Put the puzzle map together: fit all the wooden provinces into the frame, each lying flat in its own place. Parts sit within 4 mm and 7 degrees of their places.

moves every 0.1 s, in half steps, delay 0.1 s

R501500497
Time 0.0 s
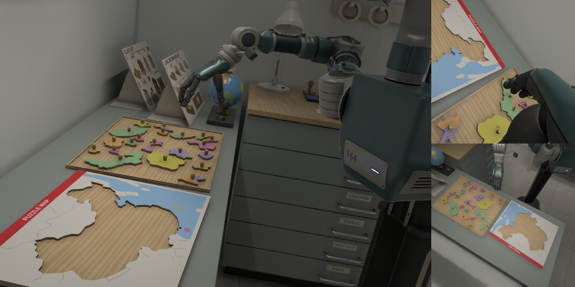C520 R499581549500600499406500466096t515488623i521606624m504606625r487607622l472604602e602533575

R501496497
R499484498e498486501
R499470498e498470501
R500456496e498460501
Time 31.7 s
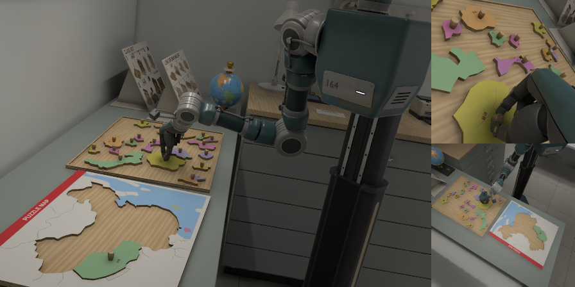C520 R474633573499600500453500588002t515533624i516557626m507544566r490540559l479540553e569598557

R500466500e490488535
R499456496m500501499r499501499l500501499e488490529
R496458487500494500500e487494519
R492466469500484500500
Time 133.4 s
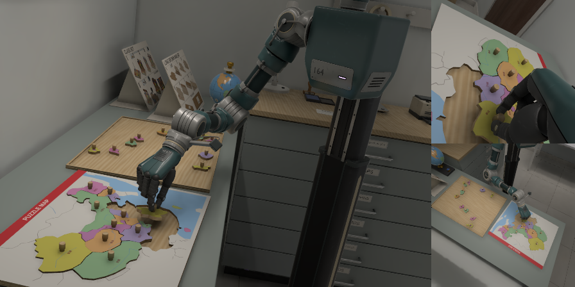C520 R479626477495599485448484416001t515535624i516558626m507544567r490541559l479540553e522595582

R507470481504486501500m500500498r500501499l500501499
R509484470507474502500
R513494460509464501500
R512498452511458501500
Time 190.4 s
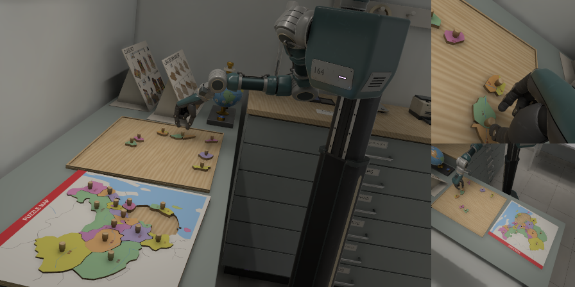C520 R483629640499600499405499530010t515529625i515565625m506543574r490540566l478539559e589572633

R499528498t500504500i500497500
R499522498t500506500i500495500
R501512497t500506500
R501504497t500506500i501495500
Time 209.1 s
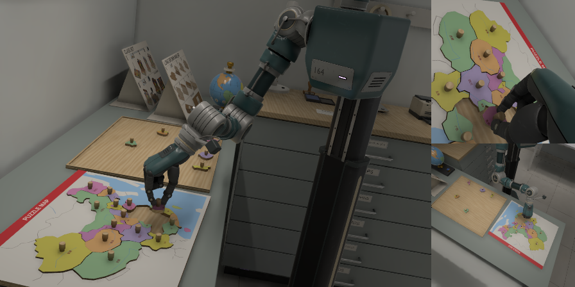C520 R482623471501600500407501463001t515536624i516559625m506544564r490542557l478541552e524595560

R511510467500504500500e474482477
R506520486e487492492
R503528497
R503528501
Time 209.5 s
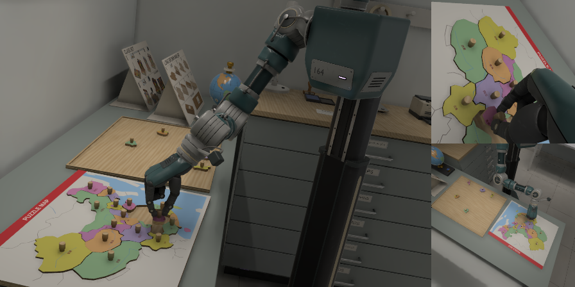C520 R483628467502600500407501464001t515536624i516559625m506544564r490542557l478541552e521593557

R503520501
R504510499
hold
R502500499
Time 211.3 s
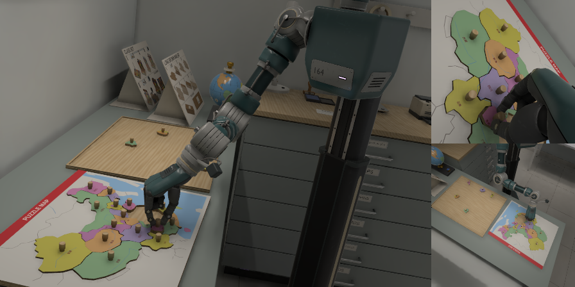C520 R483633467500600500406500467001t515536624i516559625m506544564r490542557l478541552e522594558

R506502500
R504502501
R502504499
R499504498
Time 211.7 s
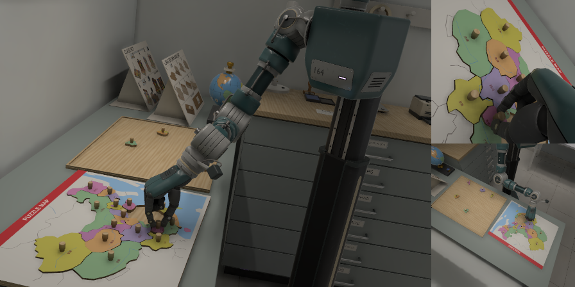C520 R483633467500600499406500467001t515536624i516559625m506544564r490542557l478541552e523594558

R501504497
R502502499
hold
hold
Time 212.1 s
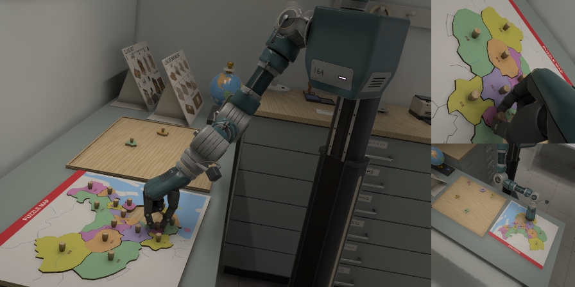C520 R483634467500600499406500467001t515536624i516559625m506544564r490542557l478541552e523594558

Rt501504499i501496499
R502498499t499500500i500499500
Rt500499500i500501500
R502496499t500498500i500502500
R502490499t500498500i499502500
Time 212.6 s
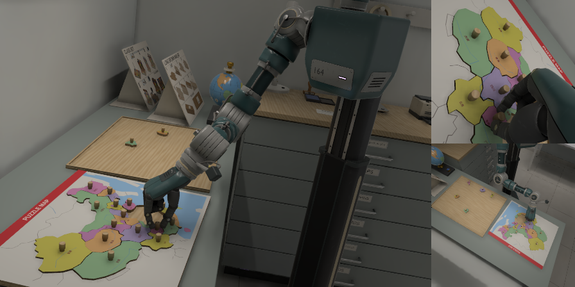C520 R483634467500600499406500467003t515534625i516560626m506544564r490542557l478541552e523594557

R502480499t500497500i499503500
R502466499t500495500i499503500m500499503r500499502l500499502
R503456501m500499505r500499504l500499503e485490498
R496460508500502500500m500500504e475486506
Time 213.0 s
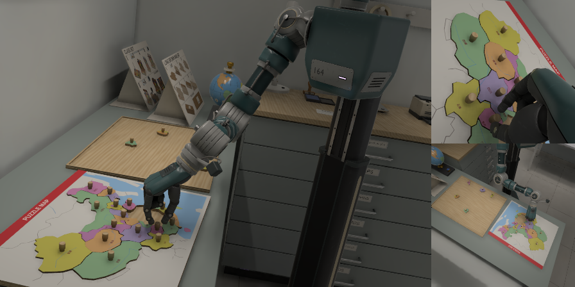C520 R483629467500600499406500467008t515530625i515564626m506543566r490541558l478541553e521593557

R488472516m500500502l501498503e476488512
R474486531500504500500m500500502r500500502l501498503e482494522
R465494542500506500500m500500502r500500502l501499503e485496532
R457498555500508500500m500500502r500500502e484496543
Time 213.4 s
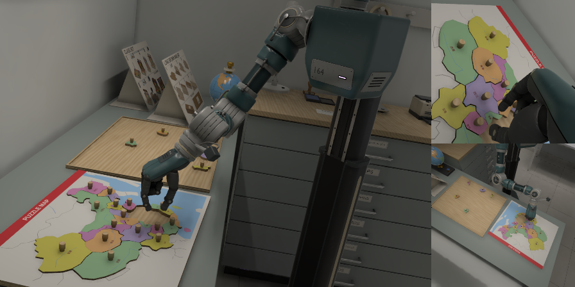C520 R479624472500600499405500469010t515529625i515565626m506543569r490541562l479538557e517591562

R455498562500508500500m500500502r500500502l500500502
R457500570500510500500m500500502r500500502
R463500575501510502500m500500502r500500502l500500501
R472498578501510502500m500500502l500501501
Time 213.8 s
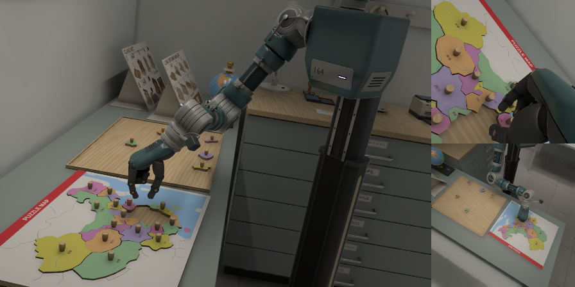C520 R469624485500600499403500476010t515529625i515565626m506543572r490541565l479538559e515591574

R482498583500510500500m500500502
R490498589500508500500m500501502e502492579
R498500595500508500500e507488588
R511498603501510502500e515484594
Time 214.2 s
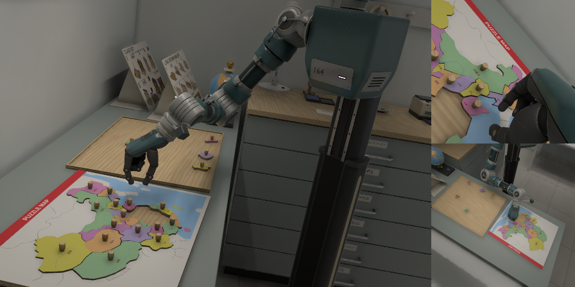C520 R465624504500600499402499482010t515529625i515565626m506543574r490541566l478539560e516589590

R523498608501510502500
R534498615500510500500
R542500621500510500500
R553500628502508499500
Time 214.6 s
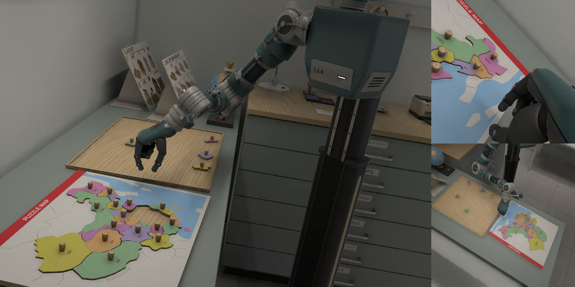C520 R470624528499600498401499490010t515529625i515565626m506544574r490541566l478539560e523583614

R562500631502508499500e551420629
R563500621501508502500e551410616
R561500607501506502500
R560500599502506499500e569420579
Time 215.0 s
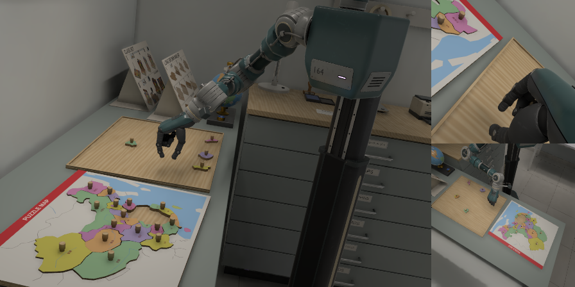C520 R482624555498600498400498495010t515529625i515565626m506544574r490541566l478539560e535565639

R563500600501506497500e618446562
R566502605501506497500e671468543
R566504605502506499500e691474520
R558504593503506501500e666470501
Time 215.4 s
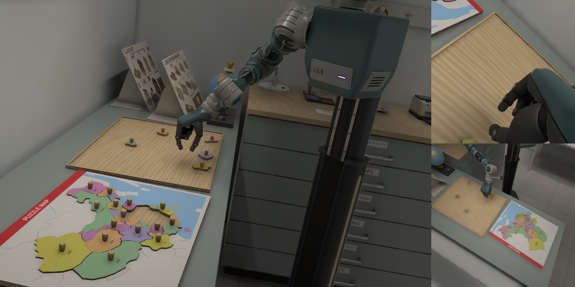C520 R495624577500600498400500500010t515529625i515565626m506544574r490541566l478539560e567556649

R549508577503506501500e639474484
R542510567502504499500e644498453
R536514556502504499500e628514439
R529516539e590514447
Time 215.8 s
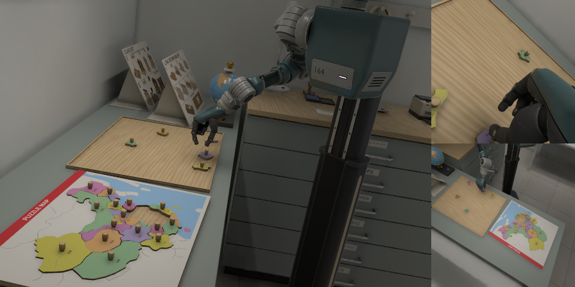C520 R505625594499600499400499503010t515529625i515565626m506544574r490541566l478539560e597555640

R517510520e543508470
R504504505e513502489
hold
hold
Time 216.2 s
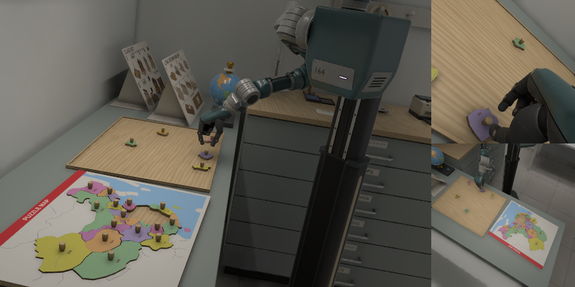C520 R508627598498600499400498504010t515529625i515565626m506544574r490541566l478539560e603555636

hold
hold
R501500496
R498500494
hold
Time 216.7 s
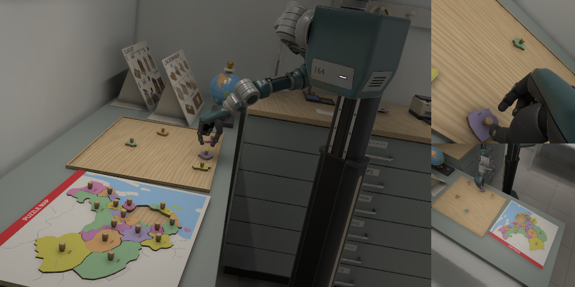C520 R508627598498600499400498504010t515529625i515565626m506544574r490541566l478539560e603556636

R499500496
hold
hold
R501512497499500498500e499508496
R501522497499500496500e501518489
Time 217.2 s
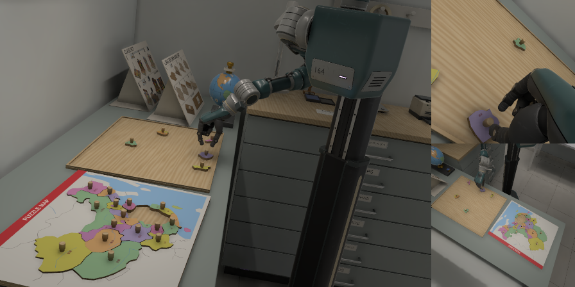C520 R508628598499600499400499504010t515529625i515565626m506544574r490541566l478539560e603557636

R501530496e500520487
R499530498t500504500i500496500
R499522498t500506500i501494500
R499512498t500506500i501494500
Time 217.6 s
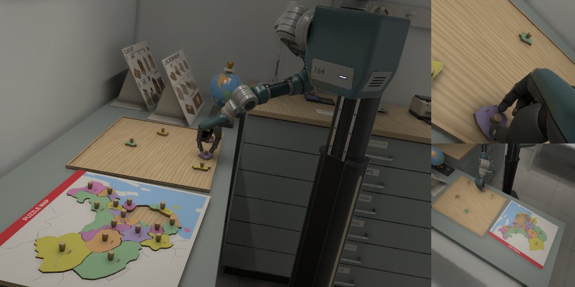C520 R508634598500600498400500504006t515532625i515562626m506544574r490541566l478539560e603560633

R501504497t500506500i501494500
Rt500501500
Rt500504498i500495498m500500499l500500499
Rt500508497i501492496m500500497r500500497l501500497
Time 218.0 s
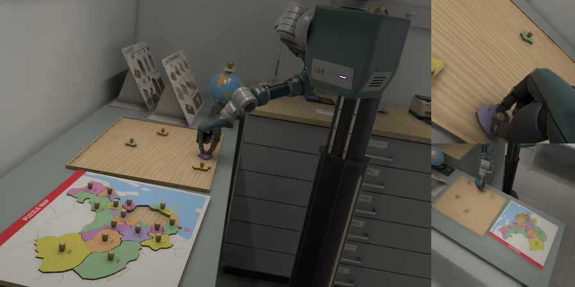C520 R508634598500600498400500504002t515534625i516558626m506544574r490541566l478539560e603560633

Rt501509497i501493497
Rt501509498i501492498m500500497r500500497
R499496496m500500497r500500497l500500498
R499486496m500500497l500500498
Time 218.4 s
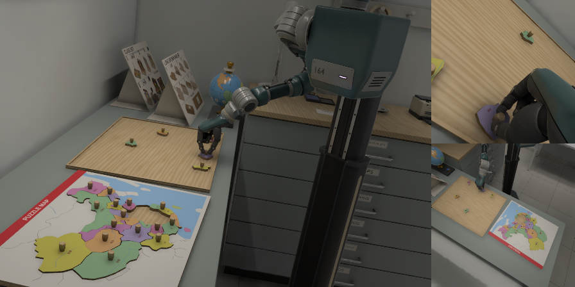C520 R508634598500600498400500504001t515535624i516558626m507544570r490541562l479539556e603560633

R499472498m500500497r500500497l500500498
R499460498m500500497r500500497l500501498
R496458489500498500500
R492464475500490500500m500500497r499501498l500501498e491502505
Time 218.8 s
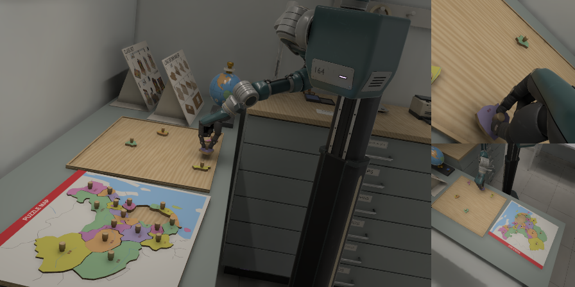C520 R508627597500600498400500504001t515535625i516558626m507544567r491541559l479540554e603557635

R484476450500478500500e483530493
R475488420500466500500e467558481
R467498393500456500500e436568489
R461500376500446500500e395560508
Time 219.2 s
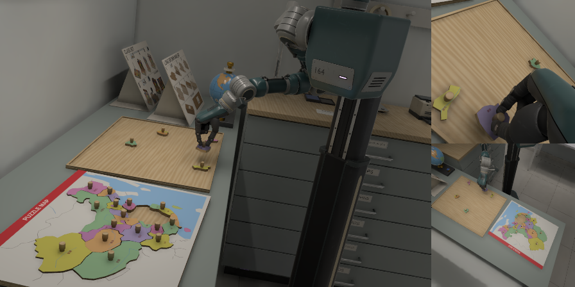C520 R503623582500600498402500480001t515535625i516558626m507544565r490541558l478541552e595568633

R459500370502442499500e365548517
R461500370501442497500
R464500371499442498500
R466500370500442500500
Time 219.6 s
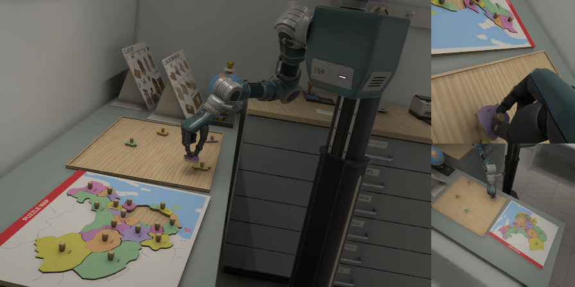C520 R495623554501600500420501441001t515535625i516558626m507544565r490541558l478541552e564577634

R468500372500442500500
R473498372499442498500
R475498374497442499500e370516432
R476500376497442499500e388516416
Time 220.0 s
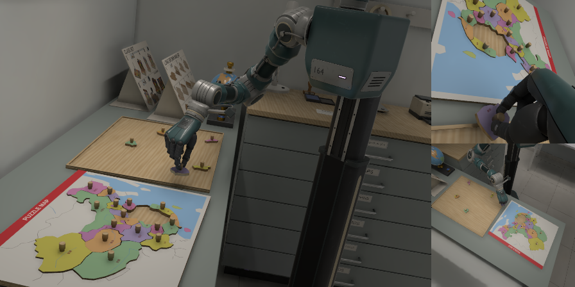C520 R488623527501600501452501412001t515535625i516558626m507544565r490541558l478541552e533582623

R480500376499442498500e401514403
R483498378499442498500e412510393
R487498378497442497500e424508385
R488498380497442497500e436502377
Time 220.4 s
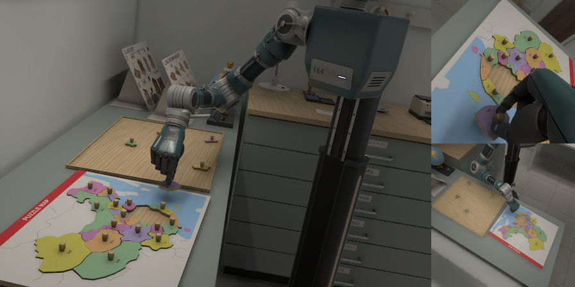C520 R484624502501600502494502400001t515535625i516558626m507544565r490541558l478541552e513585599

R490498388499444498500e447496376
R492498402499452498500
R498502425497464499500
R500506454498476501500
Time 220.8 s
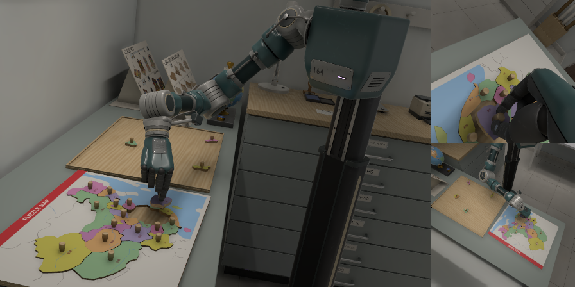C520 R481624481502600503529502404001t515535625i516558626m507544565r490541558l478541552e504583576

R501514477500486500500
R501524491
R501528497
R503524501
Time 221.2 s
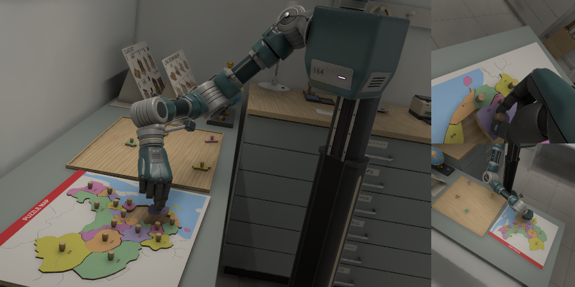C520 R481629477502600503535502406001t515535625i516558626m507544565r490541558l478541552e504583571

R503514501
hold
R504500499
R504500499
hold
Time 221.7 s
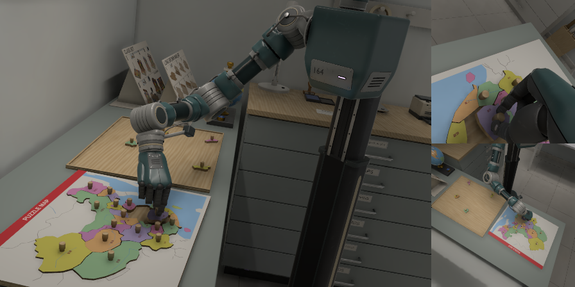C520 R481631477502600503535502406001t515535625i516558626m507544565r490541558l478541552e505584571

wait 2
R505498503
Rt502508497r500501500l500501500
R503498501
hold
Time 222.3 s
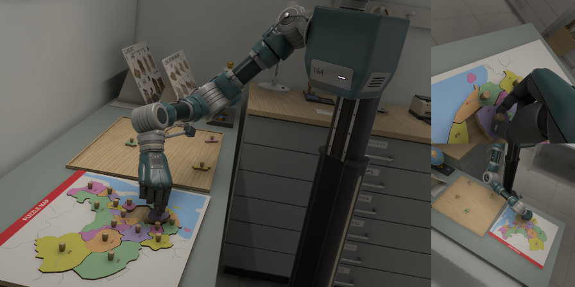C520 R482631478502600503535502406001t515535624i516558626m507544565r490542558l478541552e505584571

hold
R503502501492500500500
R501506504487502500500
R502508506490502501500
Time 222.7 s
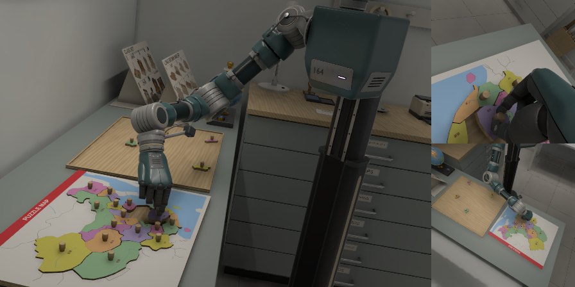C520 R482631478502600499535498406001t515535624i516558626m507544565r490542558l478542552e506585573

R503508501
R503510497
R503510497
R503508497
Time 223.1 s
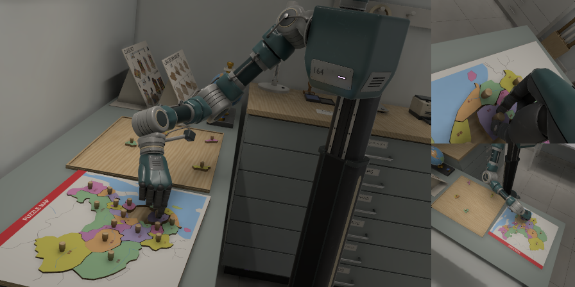C520 R481633478501600496534496406001t515535624i516558626m507544565r490542558l478542552e507585574

R504506499
R504502499
hold
hold
Rt501504499i501496499
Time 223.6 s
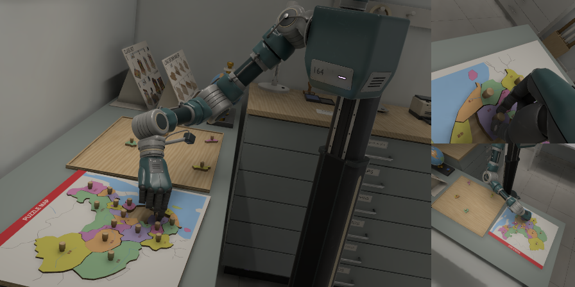C520 R481634478501600496534496406003t515534624i516559626m507544565r490542558l478542552e507586573

R502498499t500501500i500501500
Rt500499500
R504496499t500498500i500502500
R504490499t500498500
R503480501t500497500i499503500
R501466502t500496500i499505500m500499503r500499502l500500502
R501458502t500497500m500498504r500497504l501497503
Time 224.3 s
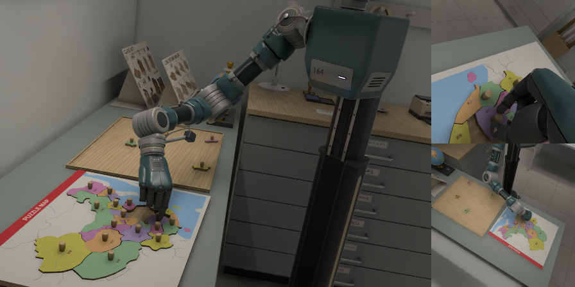C520 R482631478501600496534496406007t515531624i515561626m507544565r490542558l478542553e506585574

R501460510500504500500m500500507l501498504
R500470525502508499500r500500505l500500503
R496486554502514499500l500500503
R490496576500520500500m499500502r500501503
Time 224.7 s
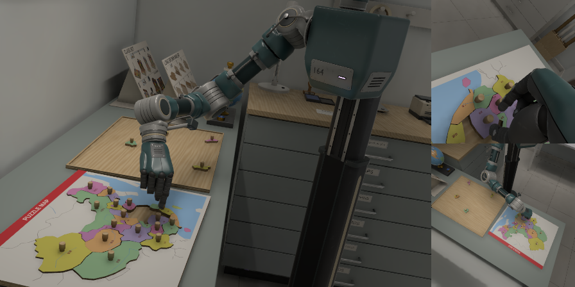C520 R481624482501600496530496405010t515529624i515565626m507543572r490540563l478540557e506584581

R489500593500524500500m499500502r500500502
R490498602502528499500l501500501
R492500607502530499500m500500501
R492500609502530499500
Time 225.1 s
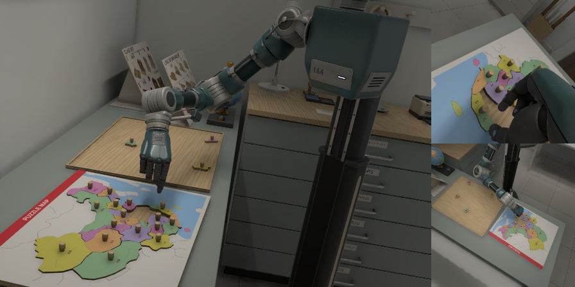C520 R478624502501600497511497401010t515529624i515565626m506543574r490540566l479539559e511581603

R495500611502528499500
R499500609502528499500e543460598
R503500610502530499500e549456596
R507500611503530501500e552448593
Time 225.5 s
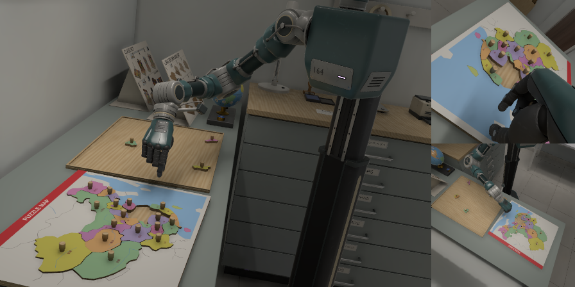C520 R477624526501600497489497401010t515529624i515565626m506543574r490540566l479539559e520573625

R512500612503528501500e560446586
R516500612502528499500e572448576
R521500613502528499500e586456567
R525500614502528499500
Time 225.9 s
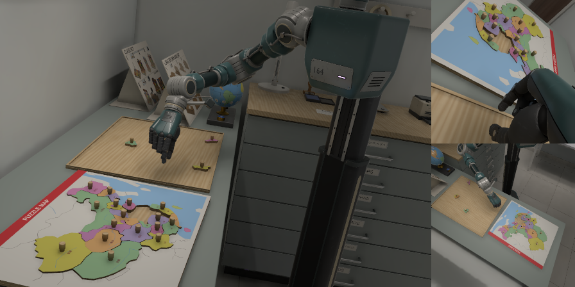C520 R479624551500600497468498405010t515529624i515565626m506543574r490540566l479539559e535562641

R530502616502530499500
R535502619503530501500e629490525
R540502620504530501500e651522495
R544502620504530499500e658546463
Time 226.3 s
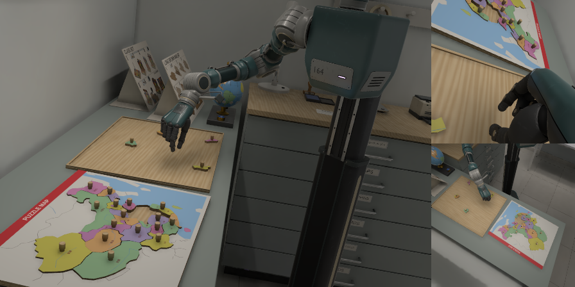C520 R485624576499600498448498415010t515529624i515565626m506543574r490540566l479539559e564560647

R548502619502528499500e649552441
R552504618502528499500e631552423
R554504619501530497500e607552414
R556504619501530497500e583526432
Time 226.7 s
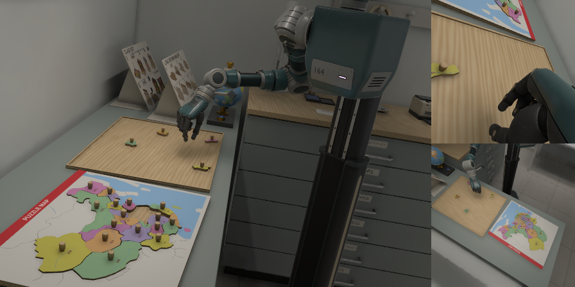C520 R495624603499600499430499428010t515529624i515565626m506543574r490540566l479539559e593570632

R558506618501528497500e566494463
R559506616502528499500
R554506605500526500500
R544510587500522500500
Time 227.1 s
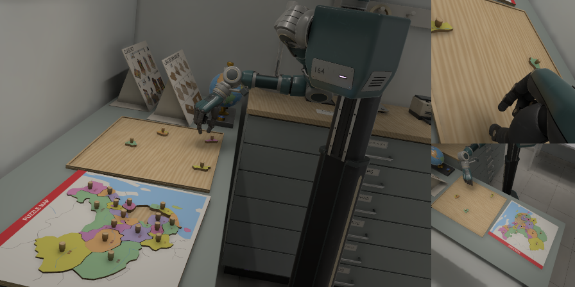C520 R507624629499600500417499445010t515529624i515565626m506543574r490540566l479539559e605567626

R529514560502516499500
R517514534502508499500
R508508512502504499500
R503504501
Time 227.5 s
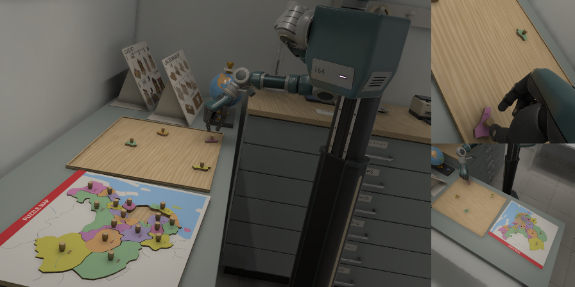C520 R513627641499600500412499453010t515529624i515565626m506543574r490540566l479539559e608567625

hold
R501500496
hold
R498510492498500501500
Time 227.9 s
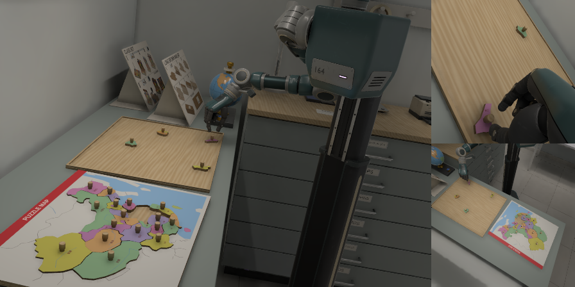C520 R513627641499600501411499454010t515529624i515565626m506543574r490540566l479539559e608567624

R495520491497500499500
R494528494
R497528497t500503500i501495499
R499522498t500505500i501493499
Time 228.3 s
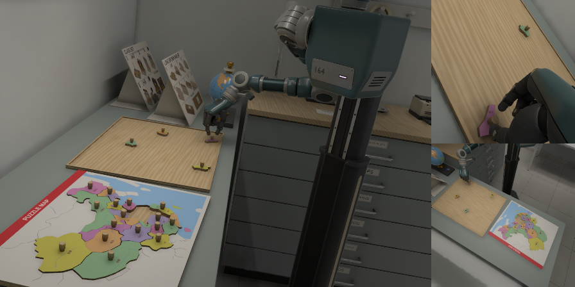C520 R512632640500600499411499454010t515529624i515565626m506543574r490540566l479539559e606569624

R501512497
Rt500504500i500496500
Rt500504500i500496500
Rt500502499i500498499
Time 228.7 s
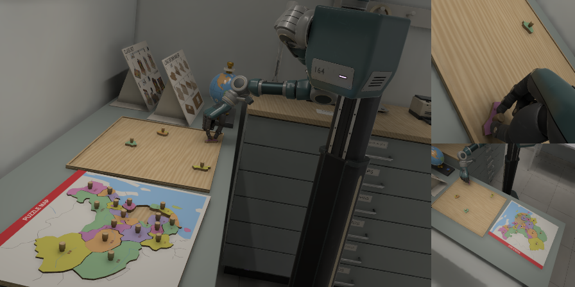C520 R512634640500600499411499454003t515533625i516559626m506543574r490540566l479539559e606570623

Rt501506498i501494498m500500497r500500498l500500498
R499500498r500500497
Rt500507498i501494498m500500497l500500497
R497500497t500507498i501494498m500500497r500500497
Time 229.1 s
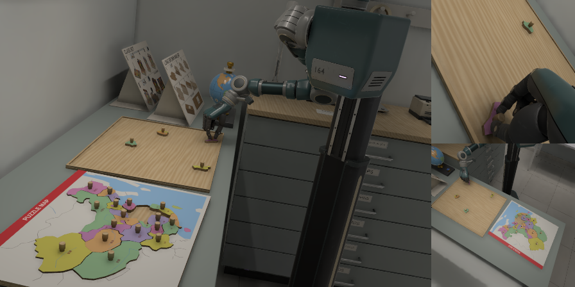C520 R512634640500600499411499454002t515534624i516558625m506543572r490540564l479540557e606570623

R496500495m500500497r500500497l501501498
Rm500500497l501501498
Rm500500497r500500497l500501498
hold
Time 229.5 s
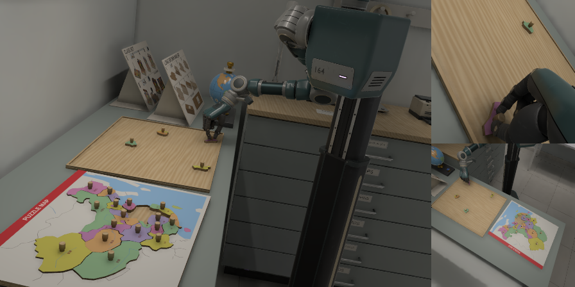C520 R512635640500600500411499454001t515534624i516558625m506544567r490540560l479541554e605570623

Rm500500497r500501498l500501498
R499494498
R499486498
R499472498m500501499r500501499
R499460498
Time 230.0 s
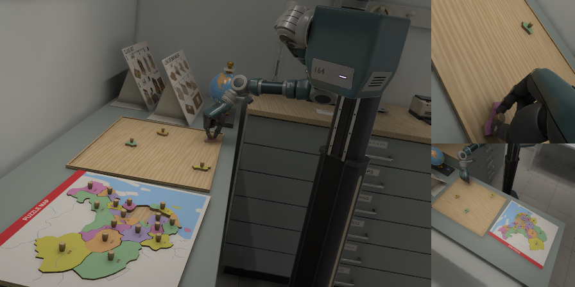C520 R512633640500600499411499454001t515534624i516558625m506544565r490541558l479542552e606569624

R497456490500496500500
R495462476500492500500
R486474454500484500500
R477488427500474500500
